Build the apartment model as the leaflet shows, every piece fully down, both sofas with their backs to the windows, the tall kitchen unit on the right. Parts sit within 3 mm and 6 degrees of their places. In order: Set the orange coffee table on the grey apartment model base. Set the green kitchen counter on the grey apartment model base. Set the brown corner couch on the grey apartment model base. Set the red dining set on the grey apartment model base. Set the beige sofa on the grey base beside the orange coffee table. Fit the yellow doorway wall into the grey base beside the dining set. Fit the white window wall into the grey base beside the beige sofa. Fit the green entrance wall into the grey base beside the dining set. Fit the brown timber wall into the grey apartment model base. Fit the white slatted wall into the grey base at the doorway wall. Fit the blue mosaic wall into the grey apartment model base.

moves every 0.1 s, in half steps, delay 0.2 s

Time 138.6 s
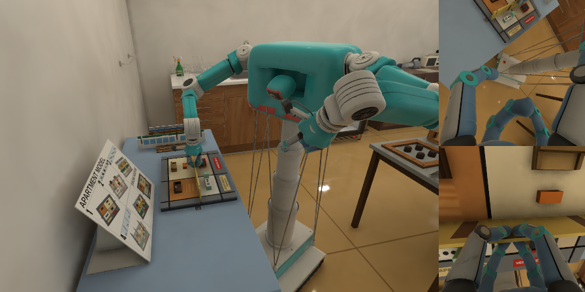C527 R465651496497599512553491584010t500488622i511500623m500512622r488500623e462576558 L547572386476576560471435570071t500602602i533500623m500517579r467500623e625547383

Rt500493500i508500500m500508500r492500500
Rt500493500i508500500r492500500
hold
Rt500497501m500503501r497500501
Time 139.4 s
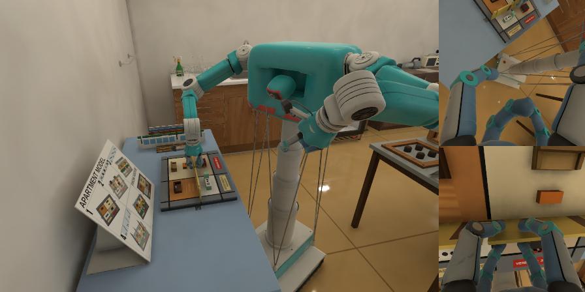C527 R465651496497599512553491584029t500479623i521500623m500521623r479500623e462576559 L547572386476576560471435570071t500602602i533500623m500517579r467500623e625547383

R500458504500494500500
R488448521500486500500
R479450542500476500500
R470466560500468500500
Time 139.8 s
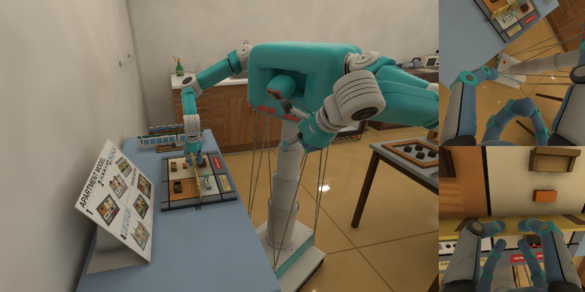C527 R464645497496599512548491587029t500479623i521500623m500521623r479500623e460572561 L547572386476576560471435570071t500602602i533500623m500517579r467500623e625547383

R467484568500464500500
R467496573500464500500
R464498572502464499500
R464498572502462499500
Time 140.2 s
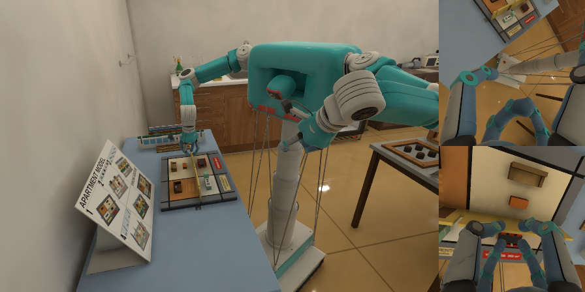C527 R457640511493599510525492596029t500479623i521500623m500521623r479500623e457565575 L547572386476576560471435570071t500602602i533500623m500517579r467500623e625547383

R464496572500462500500
R465498573500464500500
R465498573500464500500
R464498572500462500500
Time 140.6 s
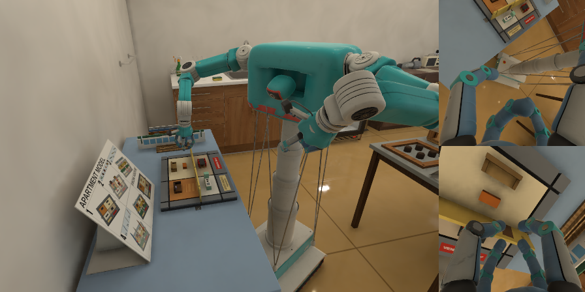C527 R449641526490599509497491600029t500479623i521500623m500521623r479500623e458558588 L547572386476576560471435570071t500602602i533500623m500517579r467500623e625547383

R466498571500462500500
R465496569500464500500
R464496572502464499500
R464498572502464499500
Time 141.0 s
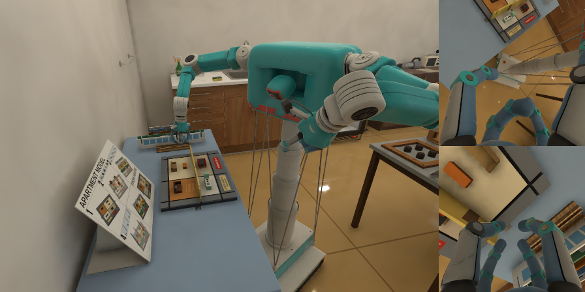C527 R441641541488599505470491595029t500479623i521500623m500521623r479500623e461550600 L547572386476576560471435570071t500602602i533500623m500517579r467500623e625547383

R464498572500462500500
R464498572500462500500
R464498572500464500500
R464496572500464500500
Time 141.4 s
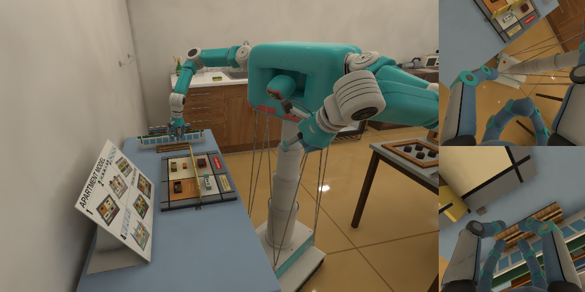C527 R433641557487599502445491583029t500479623i521500623m500521623r479500623e465543608 L547572386476576560471435570071t500602602i533500623m500517579r467500623e625547383

R464496572500462500500
R465498569500462500500
R466502566500464500500
R475514553500472500500
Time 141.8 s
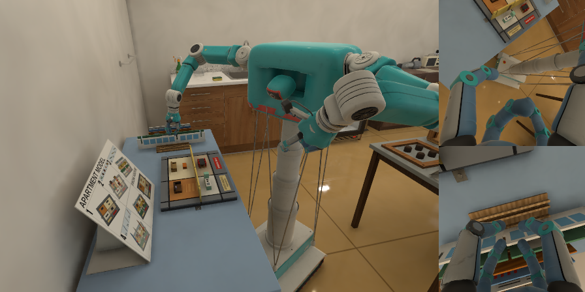C527 R425641571486599498425491565029t500479623i521500623m500521623r479500623e468539613 L547572386476576560471435570071t500602602i533500623m500517579r467500623e625547383

R484522535500480500500e498508496 Le500500500
R493516517
R496502506501496502500
R503498501
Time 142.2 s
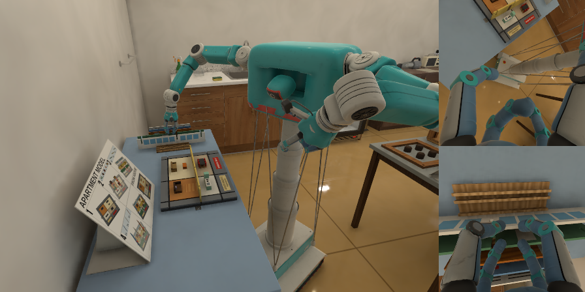C527 R420645579487599496416491553029t500479623i521500623m500521623r479500623e468540613 L547572386476576560471435570071t500602602i533500623m500517579r467500623e625547383

hold
R501500502
R500512500
R501524502499498498500
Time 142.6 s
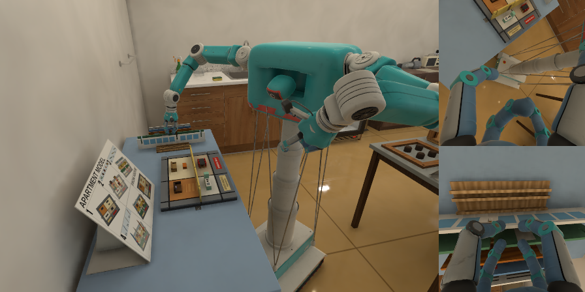C527 R420645580486599496415490553029t500479623i521500623m500521623r479500623e468540613 L547572386476576560471435570071t500602602i533500623m500517579r467500623e625547383

R501528502
R501524502
R503518501
R501514502
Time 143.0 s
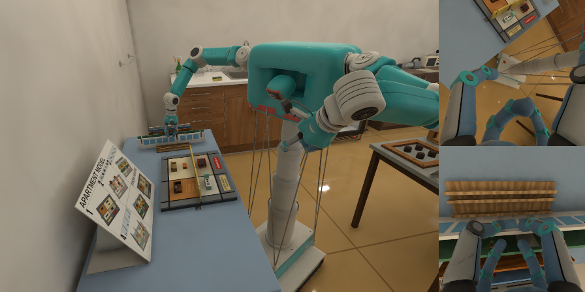C527 R420651580487599496415491552029t500479623i521500623m500521623r479500623e467544612 L547572386476576560471435570071t500602602i533500623m500517579r467500623e625547383

hold
hold
hold
Rt500505500i497500500m500496500r505500500
